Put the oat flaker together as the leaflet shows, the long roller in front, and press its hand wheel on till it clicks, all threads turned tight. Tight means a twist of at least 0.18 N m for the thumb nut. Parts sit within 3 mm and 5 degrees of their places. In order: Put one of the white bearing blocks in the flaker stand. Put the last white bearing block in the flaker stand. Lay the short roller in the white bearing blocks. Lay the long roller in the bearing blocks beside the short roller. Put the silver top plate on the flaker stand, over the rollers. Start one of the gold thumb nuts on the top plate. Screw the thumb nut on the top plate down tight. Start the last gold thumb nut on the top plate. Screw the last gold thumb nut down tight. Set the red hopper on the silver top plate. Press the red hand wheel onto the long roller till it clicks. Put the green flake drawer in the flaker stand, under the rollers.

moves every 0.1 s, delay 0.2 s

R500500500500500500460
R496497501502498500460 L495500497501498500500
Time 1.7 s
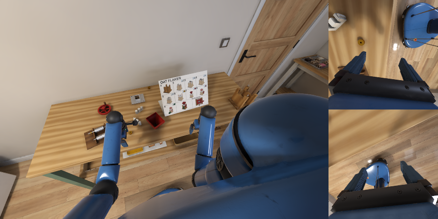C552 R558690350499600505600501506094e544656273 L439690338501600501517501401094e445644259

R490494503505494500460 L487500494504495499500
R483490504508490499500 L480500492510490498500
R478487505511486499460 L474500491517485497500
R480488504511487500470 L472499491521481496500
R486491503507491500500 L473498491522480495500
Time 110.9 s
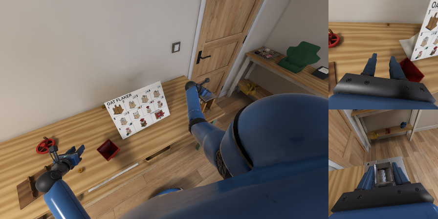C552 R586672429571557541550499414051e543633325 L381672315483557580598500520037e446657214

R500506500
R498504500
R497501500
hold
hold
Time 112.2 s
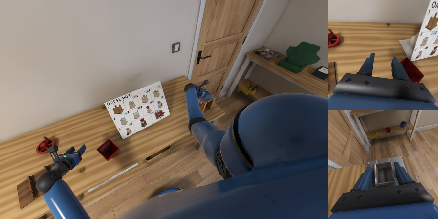C552 R585676430571557541550499413064e543633326 L381672316483557580598500520048e446657214

R493490495 L497509495495502503500
R487483490 L494514491490505507500
R480477486 L493517489484510512500
R477477483501495500500 L493519489480514514500
R476482478501487501500 L493520488478516513500
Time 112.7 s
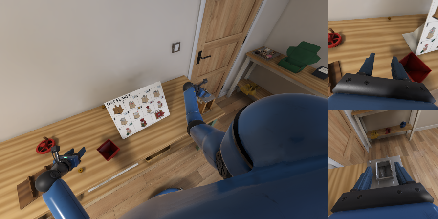C552 R581671427571557541550499413064e541635324 L379677313483565574599510514048e445657215

R475485472500480501500 L494520487477517510500
R474486469500475500500 L494519486477518509500
R475487470500474499500 L493519486478519507500
R477488473500476499500 L493520486477519505500
R482490480500482499500 L493520486477520502500
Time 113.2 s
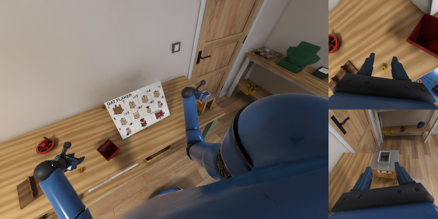C552 R567661413554558562575500434064e540649302 L375688306487587547592528474048e438656222

R488494487500490500500 L493521486478520500500
R493498493500496500500 L493519487479519499500
L495517488482517497500
L495514489487513497500
L496511491492507498500
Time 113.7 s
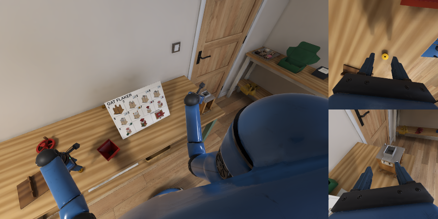C552 R559658404539557573588500453064e541654288 L372699299496599511574510433048e429652233

L497507494496503499500
L499503497
hold
hold
hold
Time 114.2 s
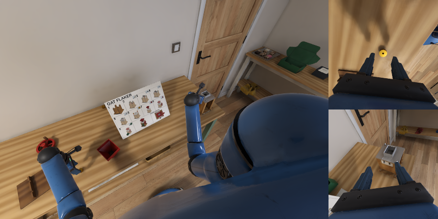C552 R560658404539557572588500453064e541654288 L370704295500600500567500426048e425650237

hold
hold
L500500500
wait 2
L500508501500500500496
L501517501
L501520500
L500520500
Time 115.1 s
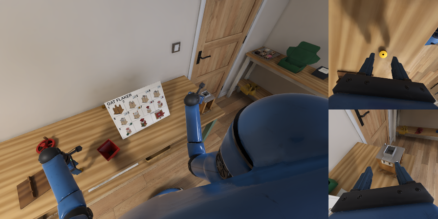C552 R559658404539557572588500453064e541654288 L370707296500600500567500426048e425650237

L500517500
L500513500
L500507499
hold
hold
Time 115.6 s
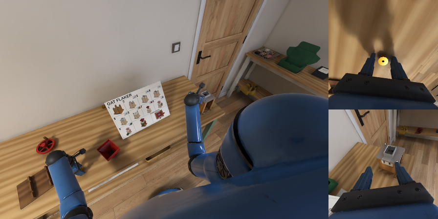C552 R560658404539557572588500453064e541654288 L370716296500600500567500426044e425650238

hold
L500499500499499500473
hold
L500500500500500500500
L500500500
hold
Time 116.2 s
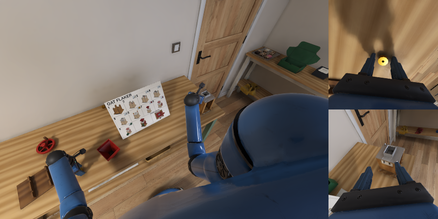C552 R560658404539557572588500453064e541654288 L370716296500600499568500426044e424650238

hold
hold
hold
L500498500
L500490500500500500490
L500480500
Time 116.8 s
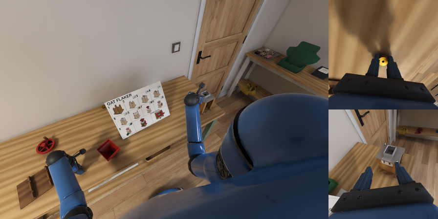C552 R560658404539557572588500453064e541654288 L370716296500600500567500426024e425650238

L502472501
L505465503501500501500
L512460510507498505500
L520458518513495510500
L530464525518494511500
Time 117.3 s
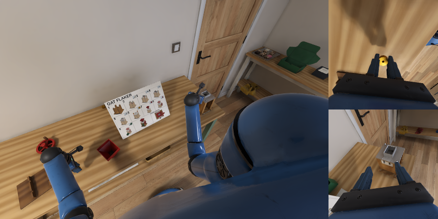C552 R560658404539557572588500453064e541654287 L372702297498600502568503427024e428651236

L537472530520493509500
L541478532519494506500
L543482533517496503500
L540486530514498500500
L535488525510499498500
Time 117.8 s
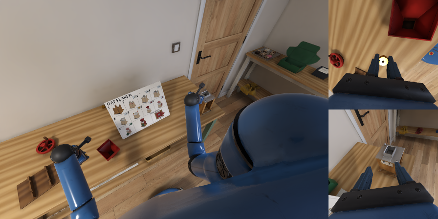C552 R559658404539557572588500453064e541654288 L387686310481594530572534440024e438655228

L526492518506501498500
L516495511503502499500
L507497505
hold
hold
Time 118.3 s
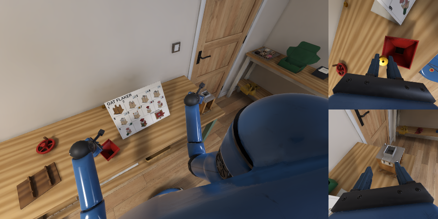C552 R559658404539557572588500453064e541654287 L404681322482588544573542446024e443655226

hold
L500500499
hold
L500500499
L500500499
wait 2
B500498500
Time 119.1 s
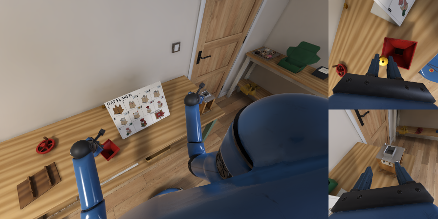C552 R559658404539557572588500453064e541654288 L404680322482588545573542446024e443655226

B501494500
B501488500
B502482500
B502476500
B503470501
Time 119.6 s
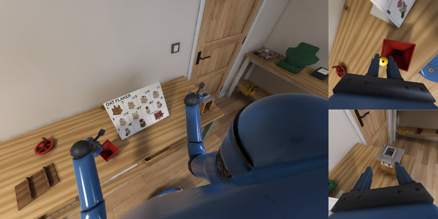C552 R560657405539557573588499453064e541654288 L405681322482588545573542446024e443656226

B504465501
B505460501
B505455500
B505451501
B505448501
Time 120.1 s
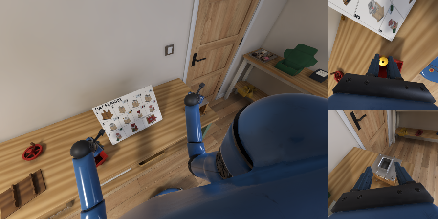C552 R560657404539557573588500453064e539654286 L405680322482588545573542446024e441656225

B506445501
B506442501
B507440501
B507438501
B507437501
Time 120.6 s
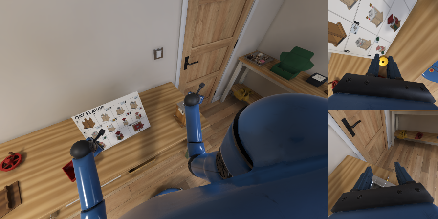C552 R560658404539557572588500453064e538654286 L404680322482588545573542446024e440656224

B506437501
B507438501
B507439501
B506441501
B506443501
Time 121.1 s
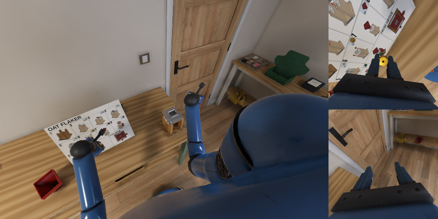C552 R559658404539557572588500453064e541654288 L404680322482588544573542446024e442656226

B506445501
B506448501
B505452501
B504457500
B504462500
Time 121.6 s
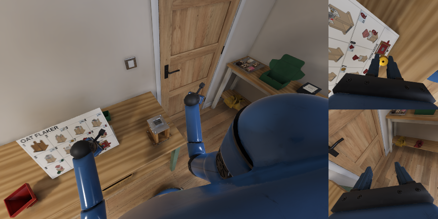C552 R559658404539557572588500453064e541654287 L404680322482588544573542446024e442655226

B504467501
B503472501
B502477500
B502483500
B501490500
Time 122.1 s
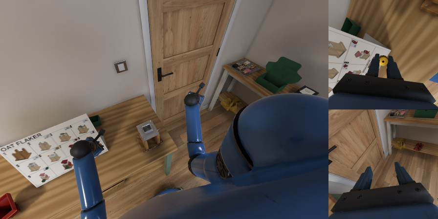C552 R559658404539557572588500453064e540654286 L404680322482588544573542446024e441655225

B500496500
hold
hold
hold
hold
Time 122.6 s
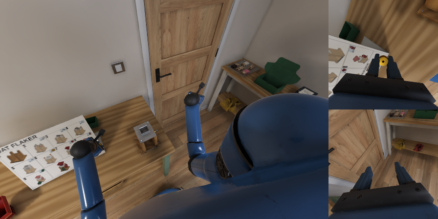C552 R560657404539557573588500453064e541654288 L405680322482588545573542446024e443656226

hold
L509496506501502500500
L518492512504503500500
L529487521514502500500
L538482528523500499500
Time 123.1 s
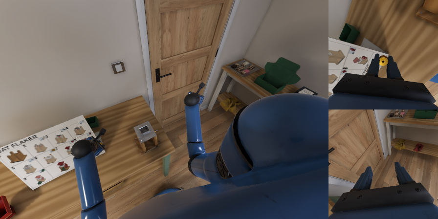C552 R559658404539557572588500453064e541654287 L407679324483587546572543446024e443655226

L543479531525500496500
L545478531523500492500
L545479530517499489500
L545481529509499487500
L545484528497498486500
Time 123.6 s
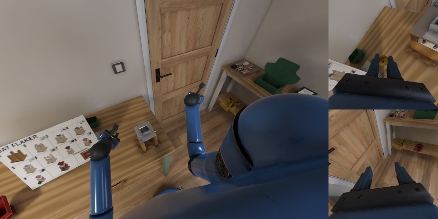C552 R559658404539557572588500453064e541654288 L428670340488565575576555465024e447656221

L544488525486497486500
L538491519478496488500
L531495513473495490500
L524496508471494493500
L521497506471494496500
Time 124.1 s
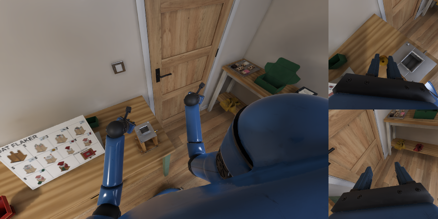C552 R560658404539557572588500453064e541654287 L451663352500580560589528463024e449652241

L527497510473496498500
L533497514476498500500
L532502514479499501500
L526510511483499502500
L518516508489500501500
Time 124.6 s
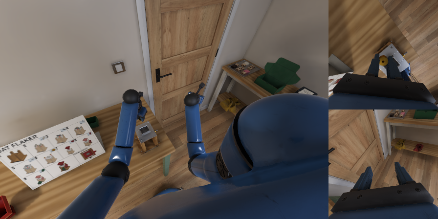C552 R560658404539557572588500453064e541654288 L466662359502599514593504463024e455633273

L512519506
L506517503499500500500
L501514500
L500507499
hold
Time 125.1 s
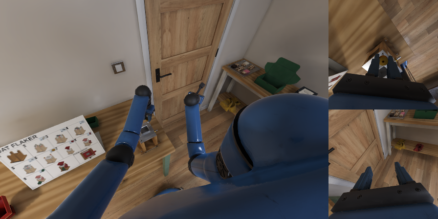C552 R559658404539557572588500453064e541654287 L474671363500600499593500463024e461620284

hold
L500500500
hold
hold
hold
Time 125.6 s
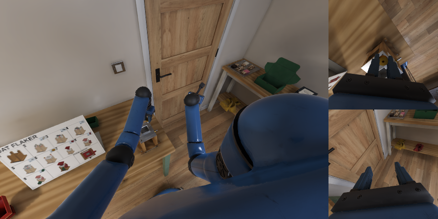C552 R560658404539557572588500453064e541654287 L474672363500600500593500463024e461620284

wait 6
L499499500
hold
hold
hold
L500504500500501500500
L499508500
L499508499
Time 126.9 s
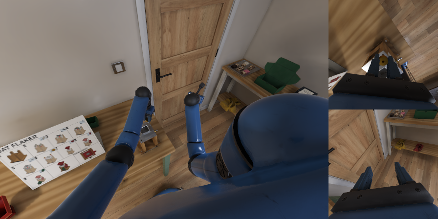C552 R559658404539557572588500453064e541654287 L473672363500600500593500463024e460620284

L500506500
L500505500
L500505500
L500506499
hold
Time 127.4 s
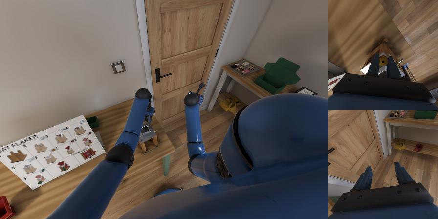C552 R559658404539557573588500453064e541654288 L473675363500600500592500462024e460620284

hold
L500504500
L499502500
L499501500
hold
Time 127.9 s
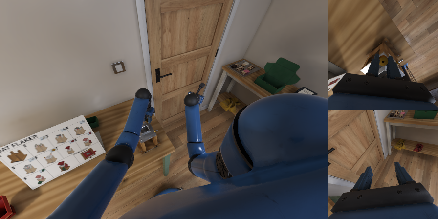C552 R559658404539557572588500453064e541654288 L473675363500600500592500462024e460620285

L499501499
L499501498
L500501498
L501501498
hold
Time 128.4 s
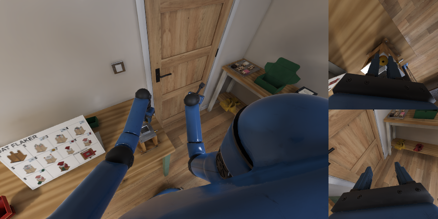C552 R559658404539557572588500453064e541654288 L473675363500600500592500462024e460621284

L502501499
L501501501
hold
L500499501
L499499501
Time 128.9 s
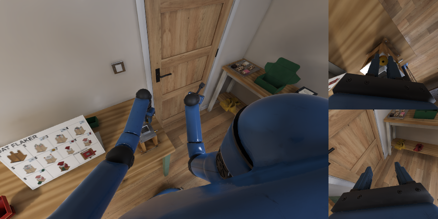C552 R559658404539557572588500453064e541654288 L473676363500600500592500462024e460620284

hold
L498499501
L499501501
L499503500
hold
hold
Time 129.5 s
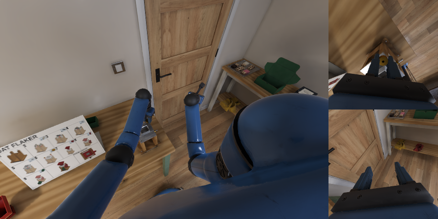C552 R559658404539557572588500453064e541654288 L473676363500600499592500462024e460620284

hold
L500503500
L500505500501504500500
L499503500501523500500
L499502500500544500500
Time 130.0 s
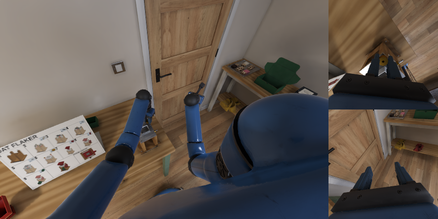C552 R559658404539557572588500453064e541654288 L473677363500600500592500460024e460621284

L499502500500554500500
L499502500500555500500
L499502500500555500500
L499502501500556500500
L499502501500556500500
